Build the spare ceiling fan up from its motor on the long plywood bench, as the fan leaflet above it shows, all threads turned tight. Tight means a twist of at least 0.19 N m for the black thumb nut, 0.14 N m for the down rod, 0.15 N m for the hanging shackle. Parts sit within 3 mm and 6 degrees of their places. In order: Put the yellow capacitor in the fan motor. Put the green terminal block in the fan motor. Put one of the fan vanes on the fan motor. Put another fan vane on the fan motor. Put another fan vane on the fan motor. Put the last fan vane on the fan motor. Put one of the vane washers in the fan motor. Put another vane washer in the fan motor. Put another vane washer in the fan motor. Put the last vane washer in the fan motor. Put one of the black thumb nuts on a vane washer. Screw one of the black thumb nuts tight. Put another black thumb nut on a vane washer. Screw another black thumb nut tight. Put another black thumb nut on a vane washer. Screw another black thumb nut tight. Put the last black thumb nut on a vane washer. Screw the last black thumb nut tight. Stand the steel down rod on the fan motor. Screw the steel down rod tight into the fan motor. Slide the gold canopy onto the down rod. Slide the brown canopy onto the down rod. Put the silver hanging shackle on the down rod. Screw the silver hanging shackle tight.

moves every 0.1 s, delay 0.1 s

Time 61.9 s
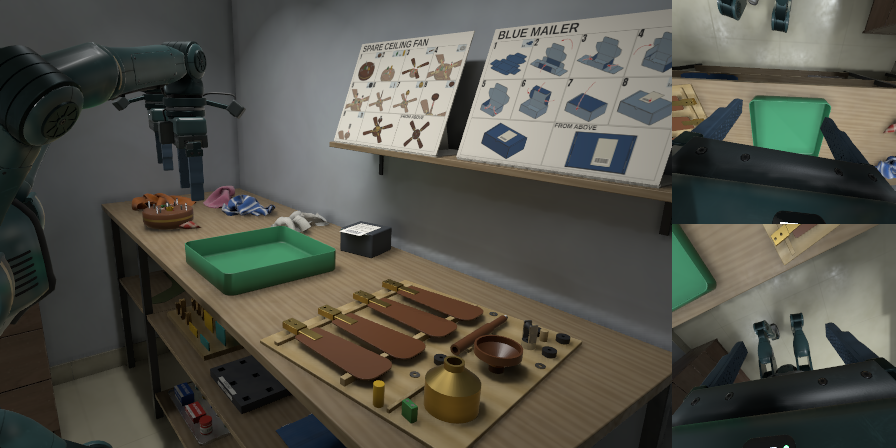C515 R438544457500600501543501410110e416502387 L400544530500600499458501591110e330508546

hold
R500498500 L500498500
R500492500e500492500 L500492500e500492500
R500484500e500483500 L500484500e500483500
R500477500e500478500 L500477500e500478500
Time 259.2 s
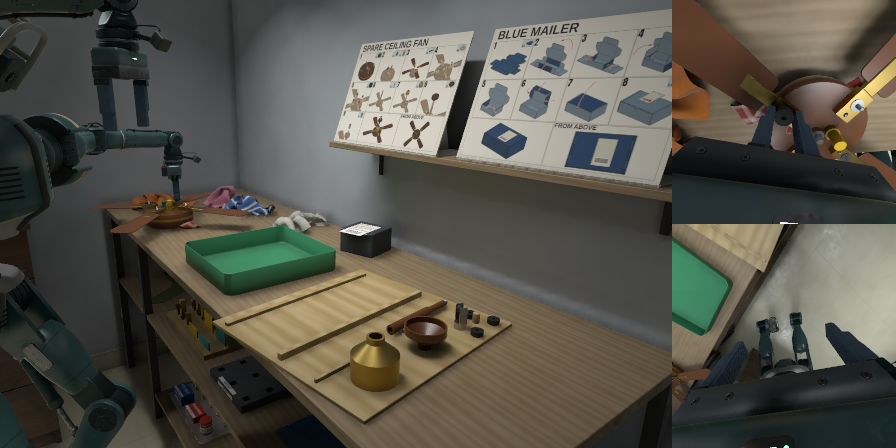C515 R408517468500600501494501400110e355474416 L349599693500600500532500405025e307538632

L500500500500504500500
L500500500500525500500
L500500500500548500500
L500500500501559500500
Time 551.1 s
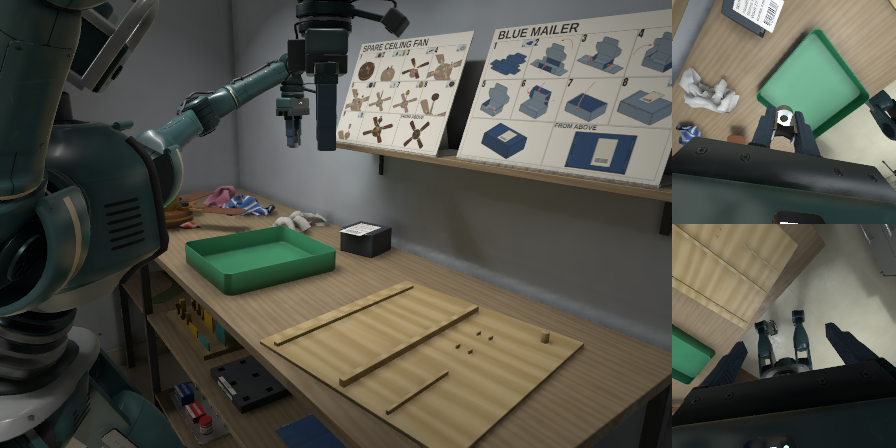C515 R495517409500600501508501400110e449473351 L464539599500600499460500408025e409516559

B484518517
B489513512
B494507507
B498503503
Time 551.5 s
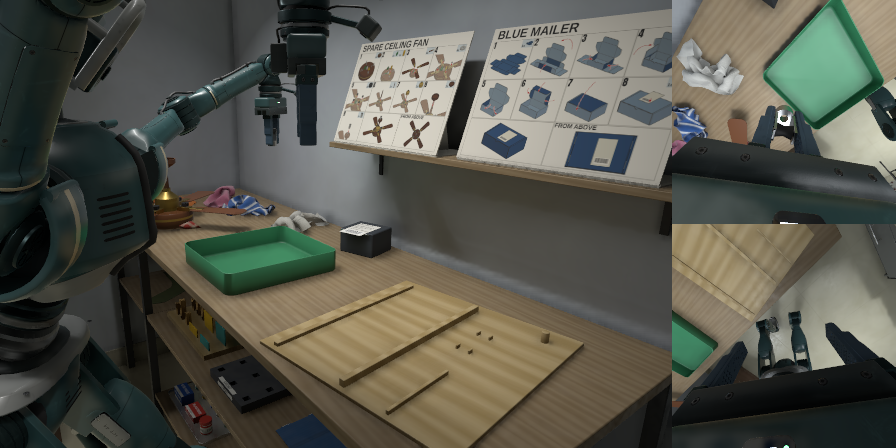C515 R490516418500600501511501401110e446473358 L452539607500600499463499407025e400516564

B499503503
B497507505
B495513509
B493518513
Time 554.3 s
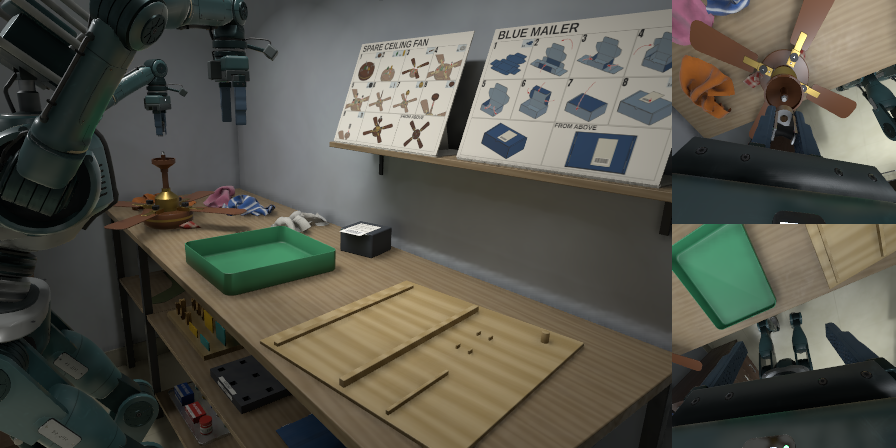C515 R446517510500600501544501410110e425473440 L347538676500600500497500400025e311516618

hold
L499506501
L499511501
L499513501
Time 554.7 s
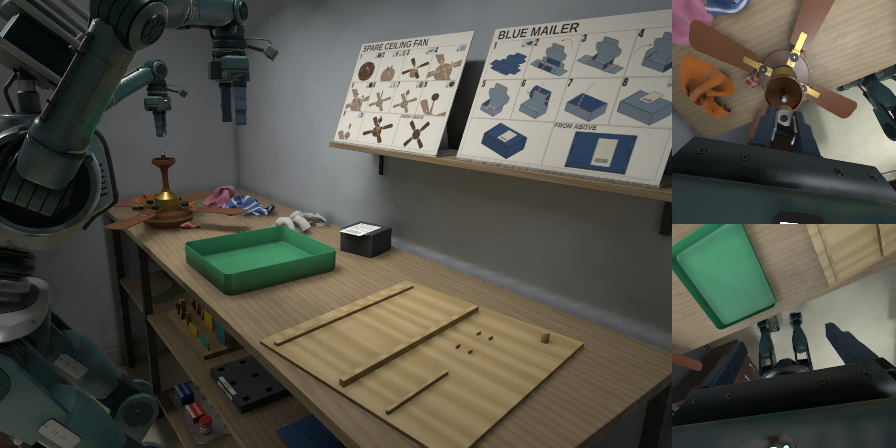C515 R446517510500600501544501410110e425473440 L347540676500600500497500400025e311516619

L499510501
L500505500
hold
hold
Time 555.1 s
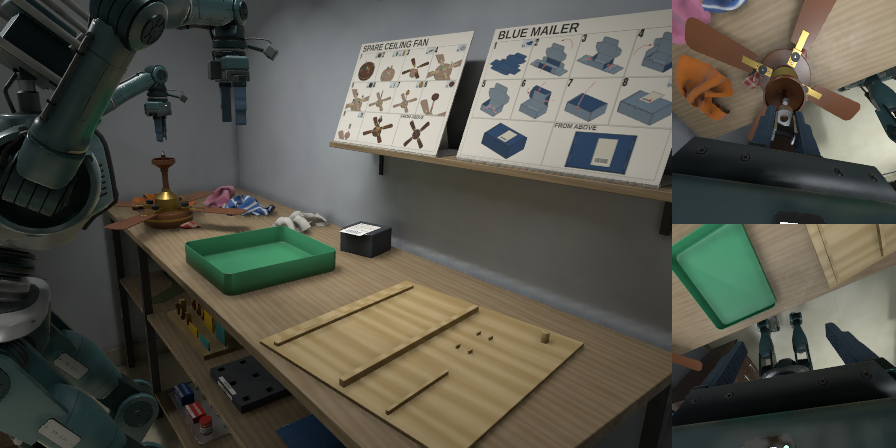C515 R446517510500600501544501410110e425473440 L346544676500600500497500400025e309519619

hold
L500508499501499500500
L500515499501499501500
L500518499
L500517500
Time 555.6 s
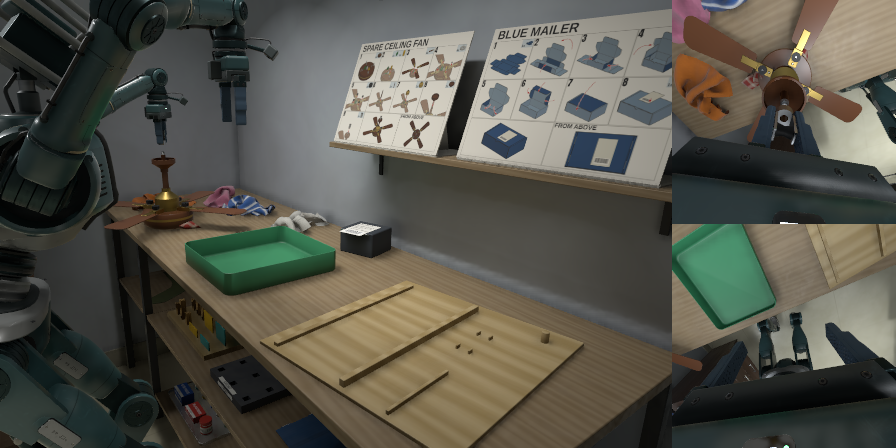C515 R446517510500600501544501410110e425473440 L346547676500600501498501400025e307521619

L500515500
L500512500
L500506500
hold
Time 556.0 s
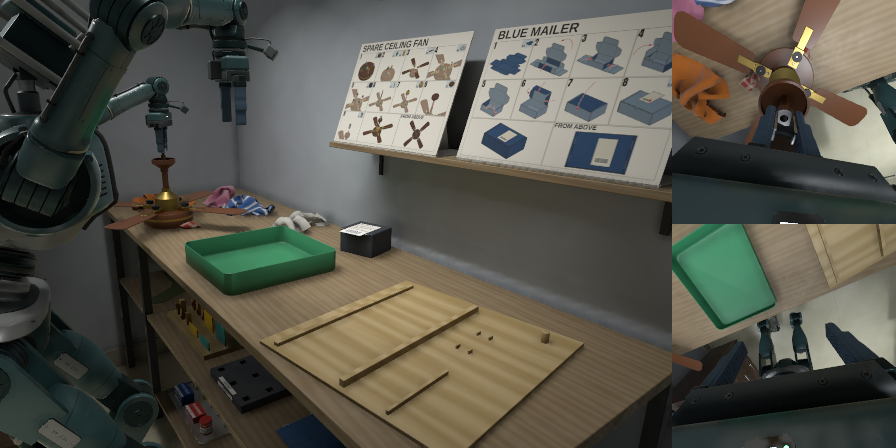C515 R446517510500600501544501410110e425473440 L346553676499600500498500400025e306525619

hold
L500501500500523500500
L500501500500546500500
L500501500500557500500
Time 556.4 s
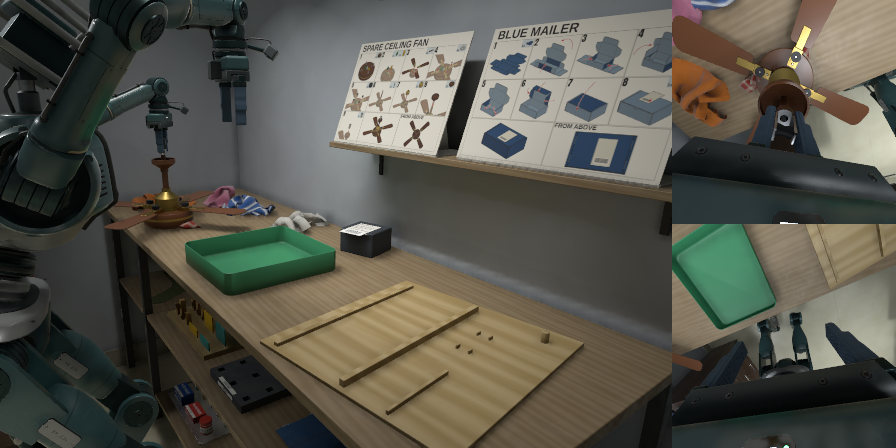C515 R446517510500600501544501410110e425473440 L347554676500600500475500403025e306525619

L500501500500558500500
L500501501500558500500
L500501501501557500500
L500501500501558500500
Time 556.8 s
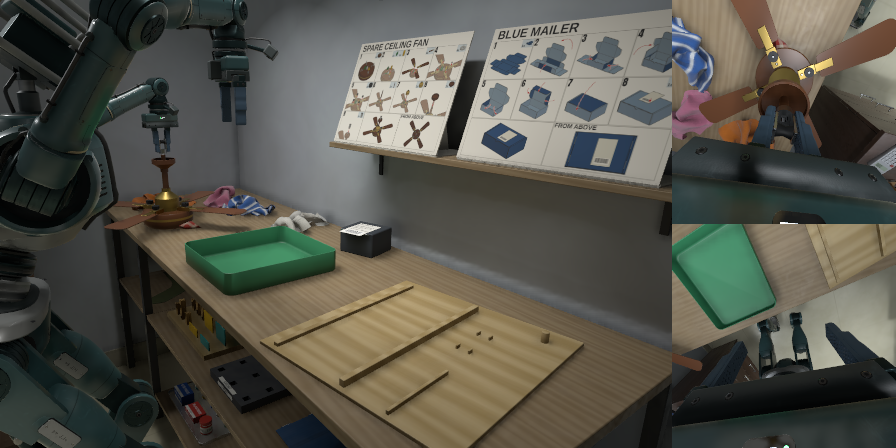C515 R446517510500600501544501410110e425473440 L346554676500600500411500454025e306526619

L500501501501558500500
L500501501501558500500
L500501501501558500500
L500501501501558500500e498498499
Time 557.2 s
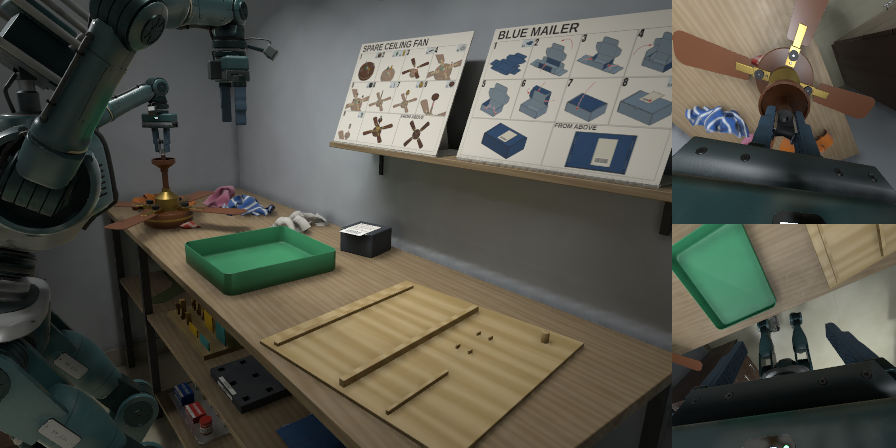C515 R446517510500600501544501410110e425473440 L346554676500600500407500536025e306527619

L500501501501557500500
L500501501501558500500
L500501501501558500500
L500501500501558500500
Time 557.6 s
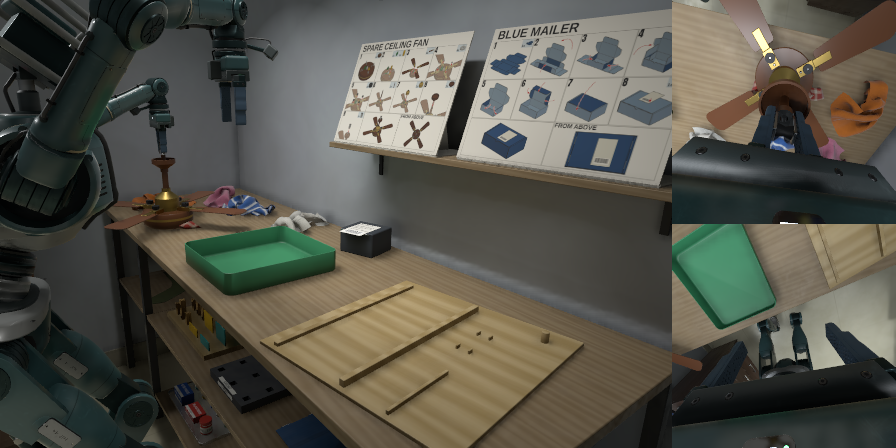C515 R446517510500600501544501410110e425473440 L346554676500600500465501594025e306526619

L500501500501558500500
L500501501500558500500
L500501500500557500500e499496499
L500501500501557500500
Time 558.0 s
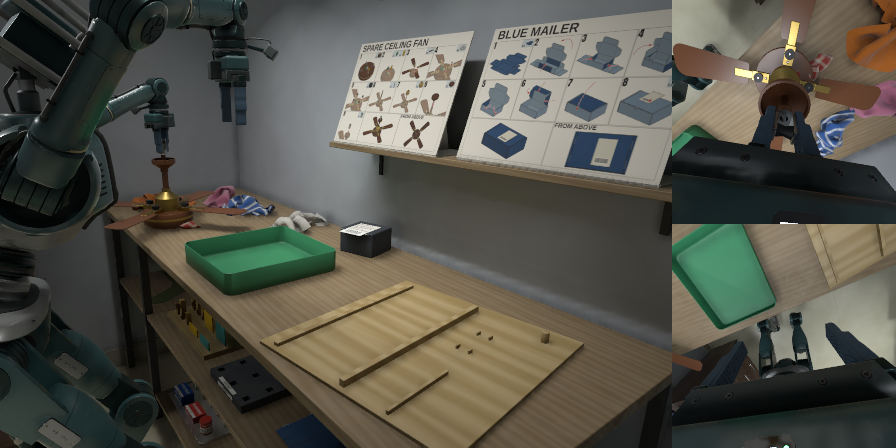C515 R446517510500600501544501410110e425473440 L346554676500600499547501588025e306526619

L500501500501558500500
L500501500501558500500
L500501500501558500500
L500501500500558500500
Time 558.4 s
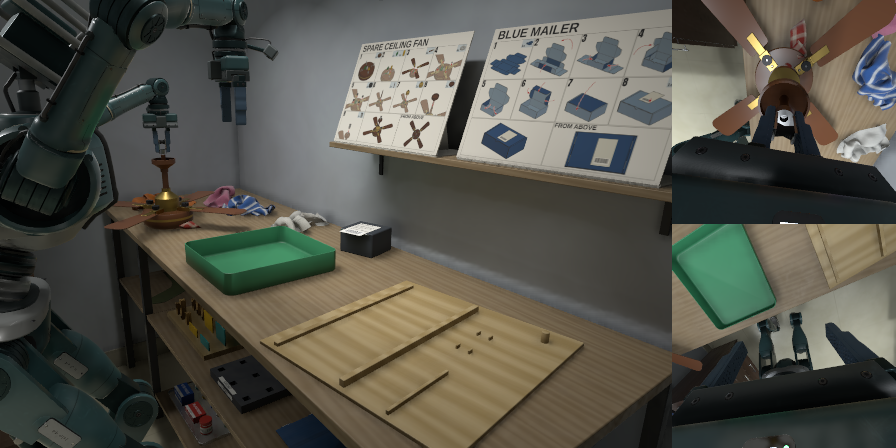C515 R446517510500600501544501410110e425473440 L346554676500600499594500534025e306526619

L500501500500554500500
L500501500501534500500
L500501500500513500500
hold
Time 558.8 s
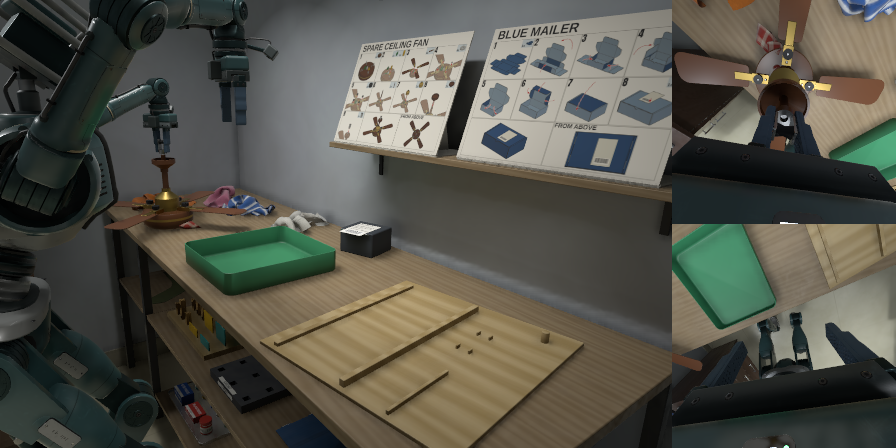C515 R446517510500600501544501410110e425473440 L346554676500600500593500463025e306526619

hold
L500501500500500500511
hold
hold
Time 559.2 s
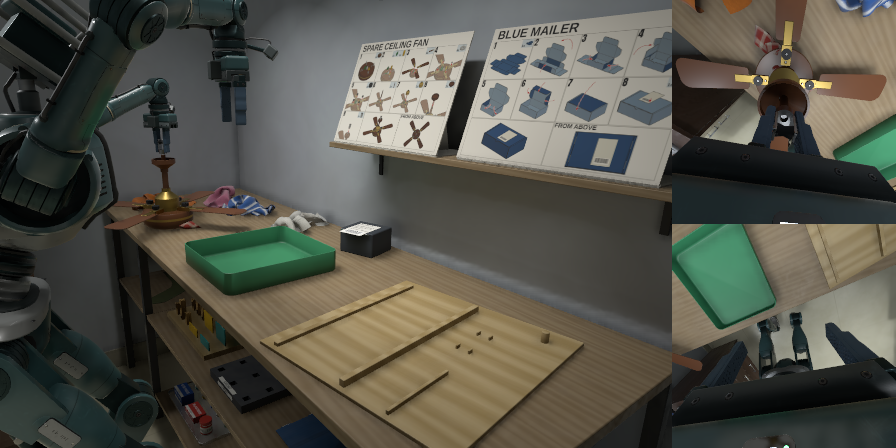C515 R446517510500600501544501410110e425473440 L346554676499600499592500462029e306526619

hold
L500500500500496500500
L500500500500475500500
L500499500500453500500e499497499
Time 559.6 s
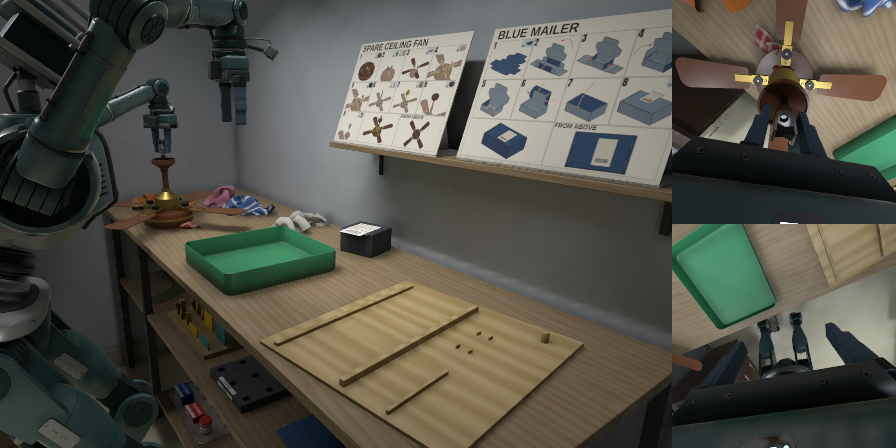C515 R446517510500600501544501410110e425473440 L346554676499600499595500468036e306526619

L500499500500443500500
L500499500500441499500
L500501500500440500500
L500501500500440500500
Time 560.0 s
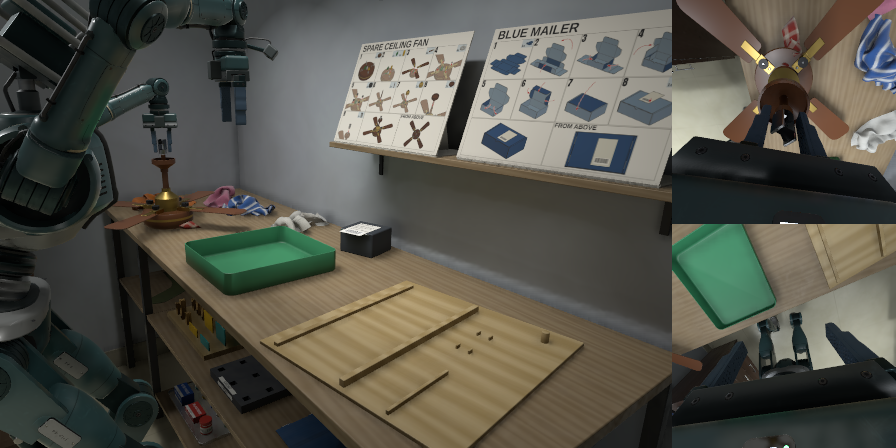C515 R446517510500600501544501410110e425473440 L346554676500600499593500538036e306526619

L500500500500441500500
L500500500500441500500
L500499500500441500500e500499499
L500500500500440499500
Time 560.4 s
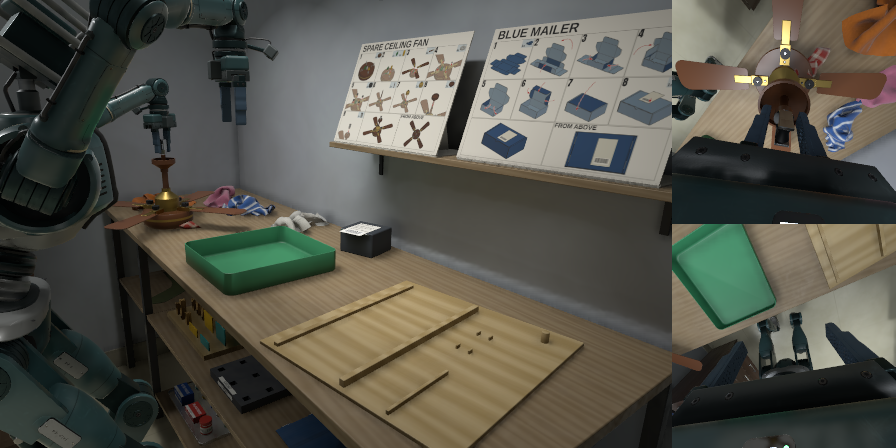C515 R446517510500600501544501410110e425473440 L346554676500600500520500598036e306526619

L500499500500440499500
L500500500499441500500
L500500500499441500500e499496499
L500500500500440500500
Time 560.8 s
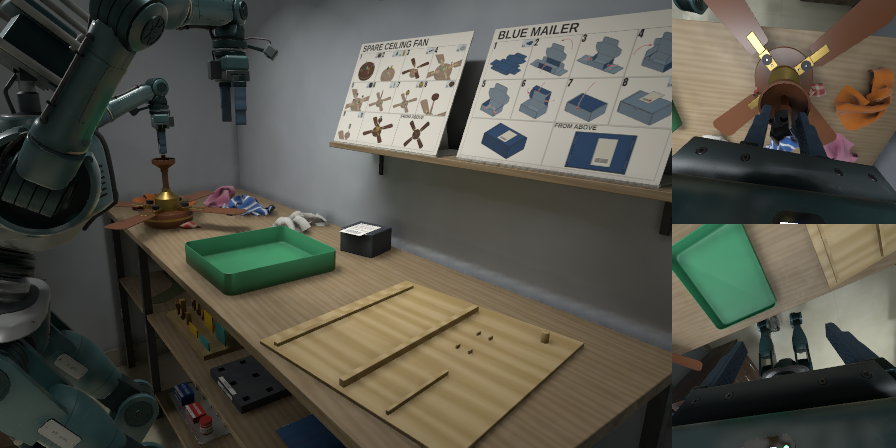C515 R446517510500600501544501410110e425473440 L346554676500600500447500585036e306527619

L500500500500440499500
L500501500500441499500
L500500500500441500500
L500500500500440500500
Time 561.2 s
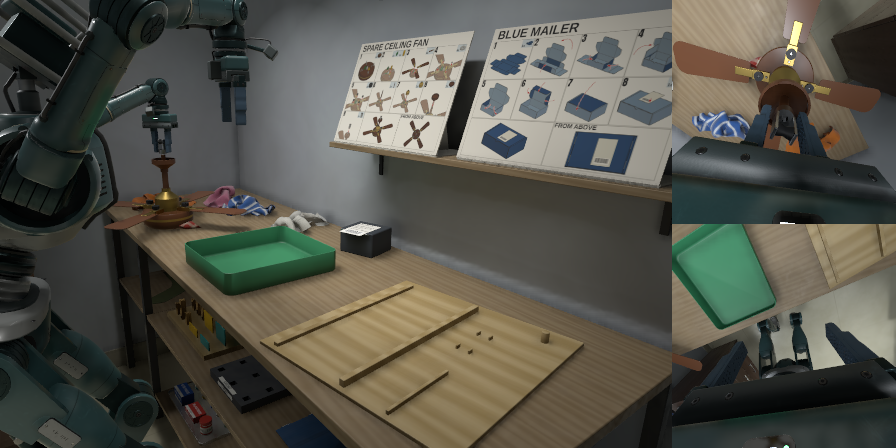C515 R446517511500600501544501410110e425473440 L346554676500600501400500503036e305527619

L500499500500440500500
L499500500500440499500
L500500500500441499500e499497499
L500500500500441499500
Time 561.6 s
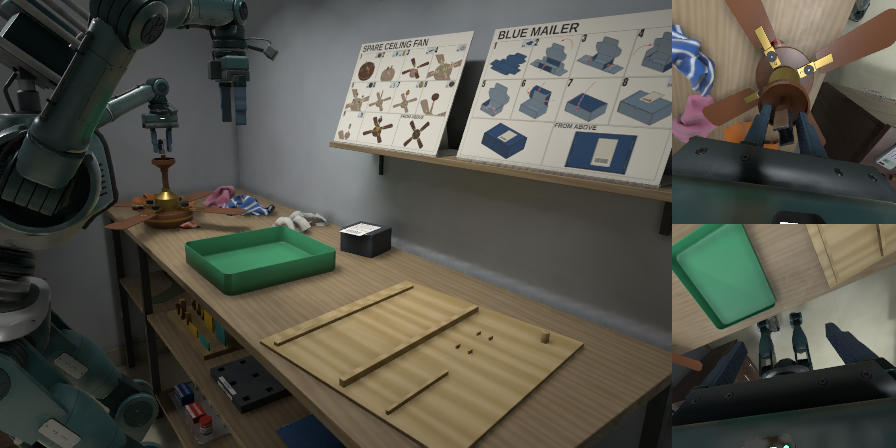C515 R446517510500600501544501410110e425473440 L346554676500600501434500425036e305527619

L500499500500440500500
L500501500499444500464
L500500500500465500500
L500500500500487500500
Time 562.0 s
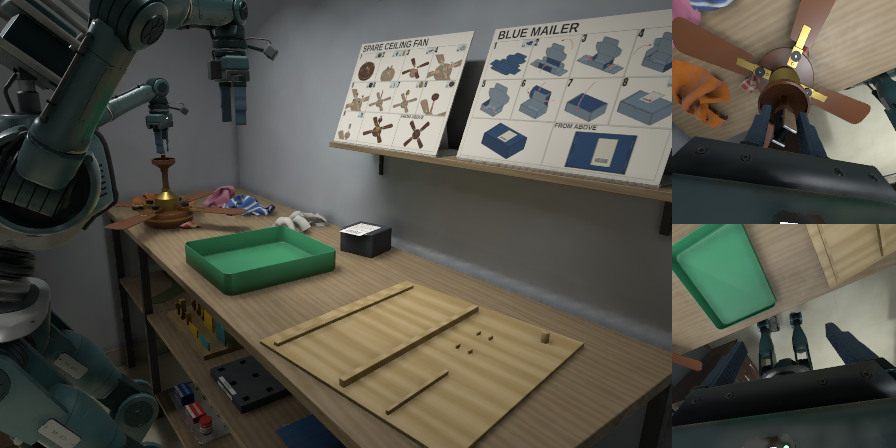C515 R446517510500600501544501410110e425473440 L346554676499600500509500400030e306526619

hold
L500500500500504500500
L500500500500524500500
L500500500500546500500
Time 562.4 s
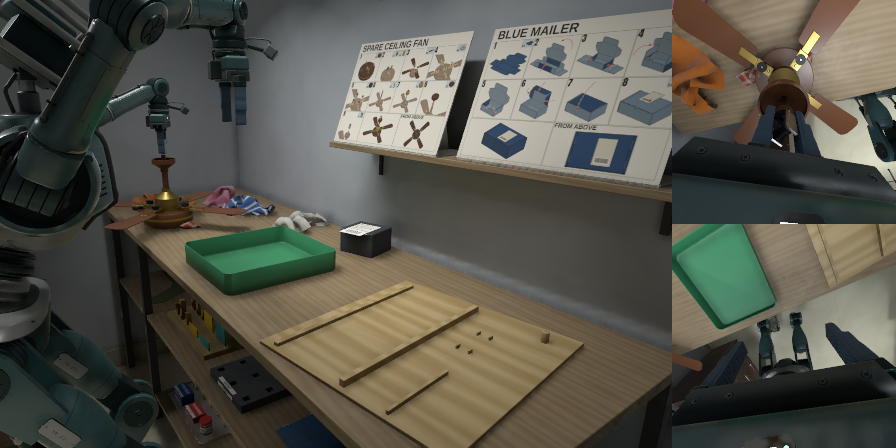C515 R446517510500600501544501410110e425473440 L346554676499600500508500400026e306526619

L500500500500557500500
L500500500500560500500
L500500500500560500500e499499499
L500500500501560500500
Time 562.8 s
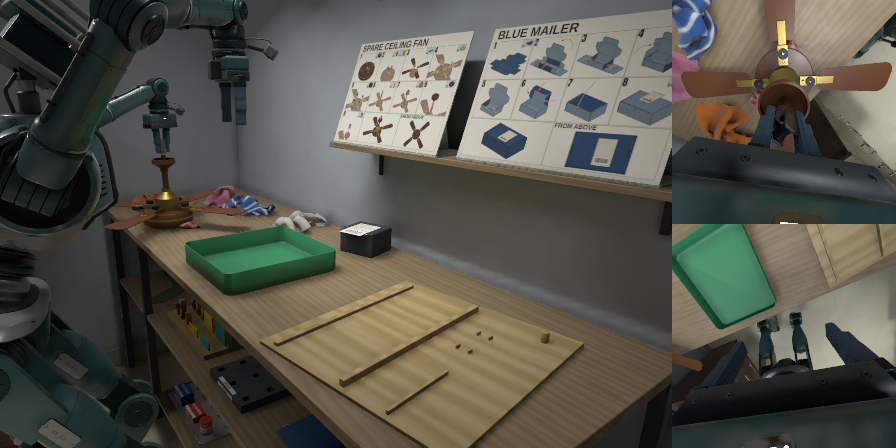C515 R446517510500600501544501410110e425473440 L346554676500600500440500420026e306527619

L500500500501559500500
L500500501500559500500
L500500500500560500500e499499499
L500500500501560500500
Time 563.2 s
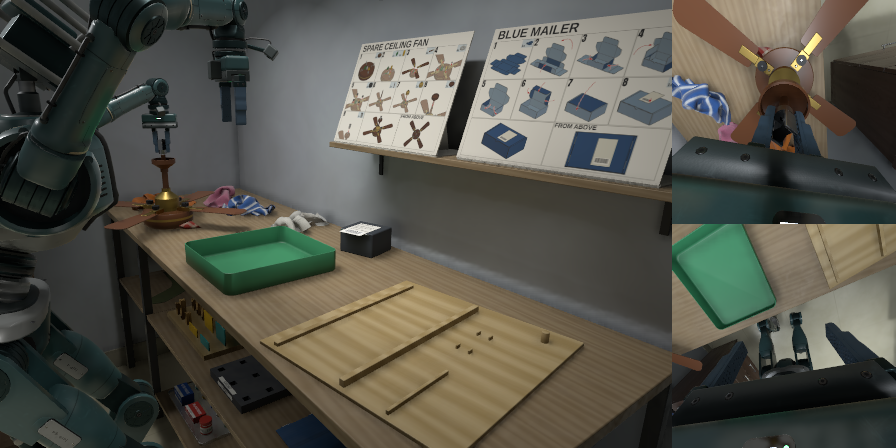C515 R446517510500600501544501410110e425473440 L346554676500600500400500505026e306527619

L500500500501560500500
L500500500501559500500
L500500500500559500500
L500500500500560500500e499497499
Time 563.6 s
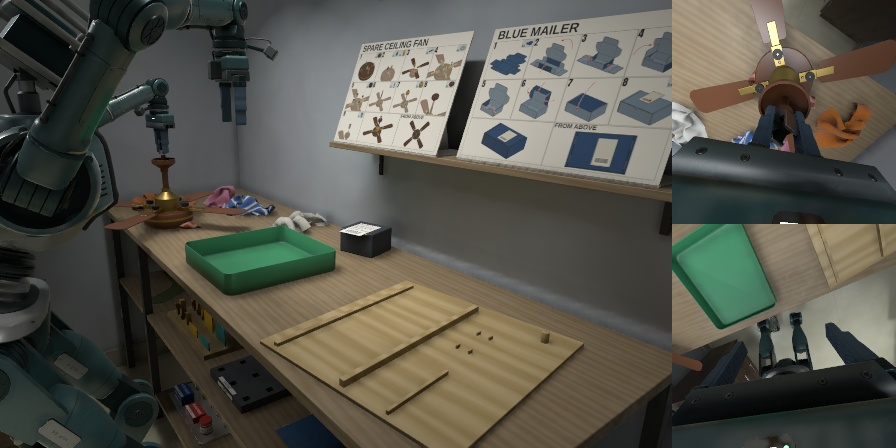C515 R446517511500600501544501410110e425473440 L346554676500600500431500572026e306527619

L500500500501560500500
L500500500501560500500
L500500500500560501500
L500500500500559500500
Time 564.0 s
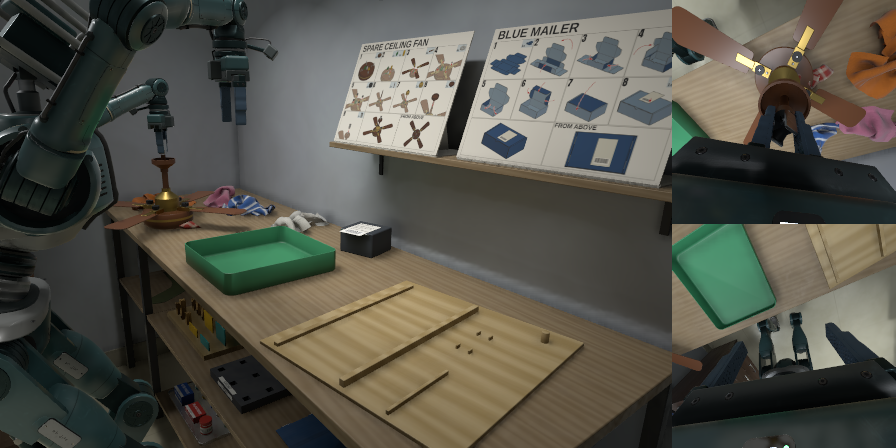C515 R446517510500600501544501410110e425473440 L346554676500600499522500597026e306526619

L500500500501559500500
L500500500501560500500e499499499
L500500500501560500500
L500500500501559500500
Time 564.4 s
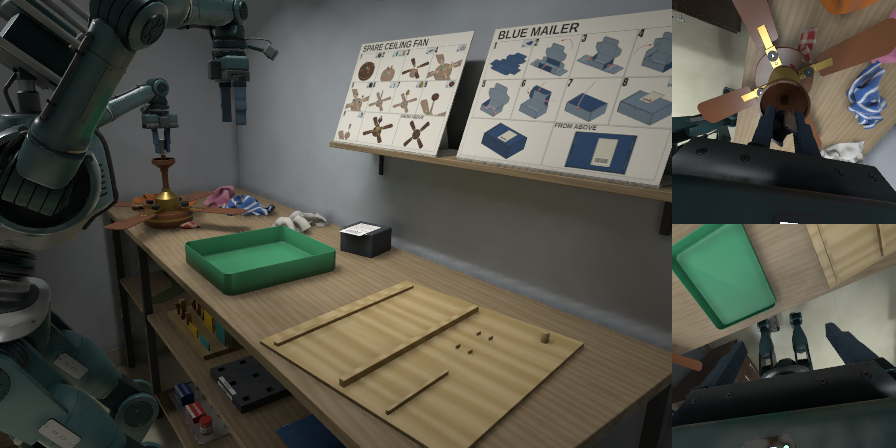C515 R446517510500600501544501410110e425473440 L346554676500600499583501555026e306526619

L500500501501559500500
L500500500501556500500
L500500500501536500500
hold
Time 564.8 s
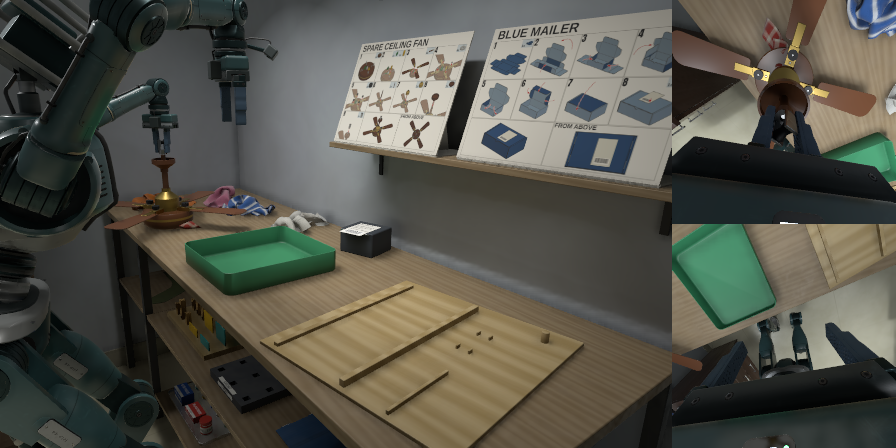C515 R446517510500600501544501410110e425473440 L346554676499600499596500474026e306526619

L500500500500502500500
hold
hold
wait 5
L500500500501500500511
